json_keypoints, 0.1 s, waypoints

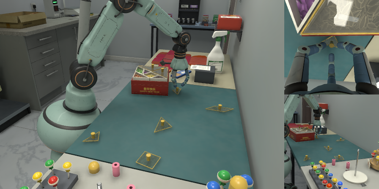R 440 133 55, 0 0 -100, 65 76 0, 34, tips 0 -25 147, 22 13 147, -22 12 147. Base. Camera 194 -974 537, 4 90 -44, 100 -5 0
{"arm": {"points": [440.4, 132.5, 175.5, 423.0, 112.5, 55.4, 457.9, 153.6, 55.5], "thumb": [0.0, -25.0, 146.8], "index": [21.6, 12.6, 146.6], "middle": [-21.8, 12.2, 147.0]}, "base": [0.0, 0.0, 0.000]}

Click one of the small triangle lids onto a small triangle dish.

{"arm": {"points": [440.4, 132.6, 165.5, 426.1, 116.2, 45.4, 454.8, 149.9, 45.5], "thumb": [0.0, -20.0, 146.8], "index": [18.3, 10.9, 146.5], "middle": [-17.6, 9.6, 147.0]}, "base": [-0.3, 0.0, 0.000]}
